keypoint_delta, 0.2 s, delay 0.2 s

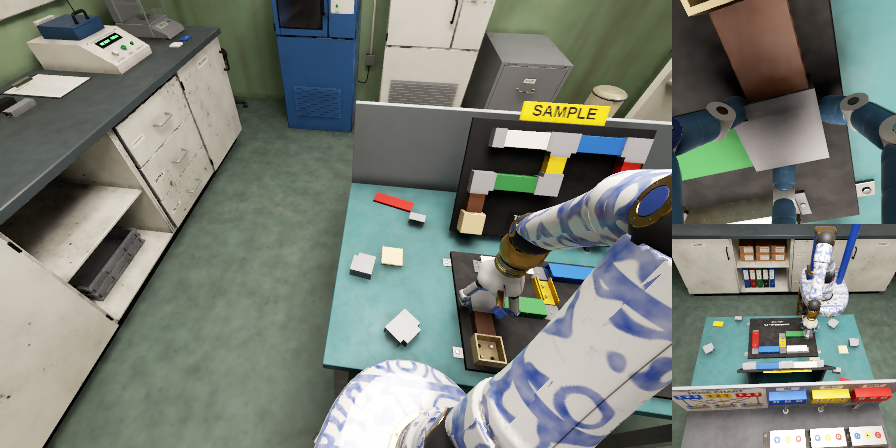R 346 655 329, 1 100 0, -59 0 81, 53, tips 0 -35 146, 30 16 146, -29 17 146. Base. Camera 1553, 0 76 66, 100 0 0

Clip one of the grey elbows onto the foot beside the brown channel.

R499486501503499496497499505t500498500i502502500m497502500 B500500500
